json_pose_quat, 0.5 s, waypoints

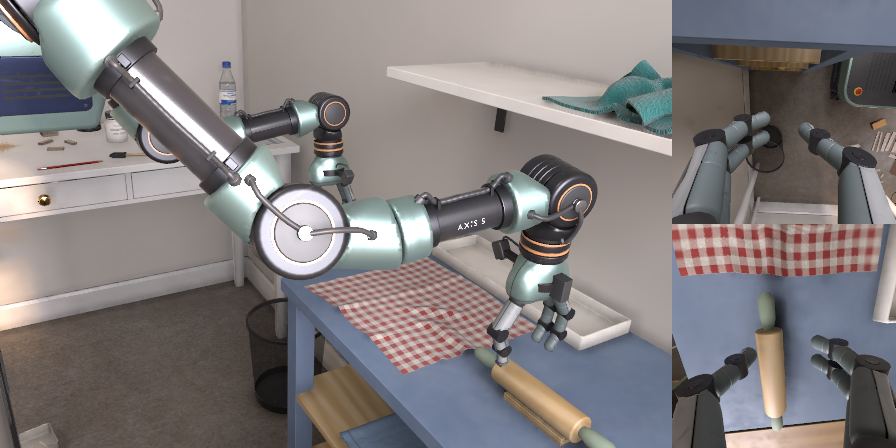R 587 -409 70, 7 6 -100, 100 2 7, 60, tips 0 -39 146, 12 38 147, -12 38 146. L 570 128 47, 2 -7 -100, -100 -1 -2, 31, tips 0 25 146, 12 -23 147, -12 -24 147. Base. Camera 22 -873 529, 45 80 -39, 88 -48 3
{"right": {"position": [0.587, -0.409, 0.070], "rotation": [0.003, 0.699, 0.713, 0.048], "gripper": 0.060, "thumb": [0.000, -0.039, 0.146], "index": [0.012, 0.038, 0.147], "middle": [-0.012, 0.038, 0.146]}, "left": {"position": [0.570, 0.128, 0.047], "rotation": [0.019, 0.708, -0.705, 0.030], "gripper": 0.031, "thumb": [0.000, 0.025, 0.146], "index": [0.012, -0.023, 0.147], "middle": [-0.012, -0.024, 0.147]}, "base": [0.000, 0.000, 0.000]}

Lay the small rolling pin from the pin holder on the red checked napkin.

{"right": {"position": [0.565, -0.462, 0.073], "rotation": [0.005, 0.704, 0.707, 0.065], "thumb": [0.000, -0.040, 0.146]}, "left": {"rotation": [0.019, 0.709, -0.705, 0.031], "gripper": 0.032, "thumb": [0.000, 0.025, 0.145], "index": [0.012, -0.024, 0.147], "middle": [-0.012, -0.024, 0.146]}}
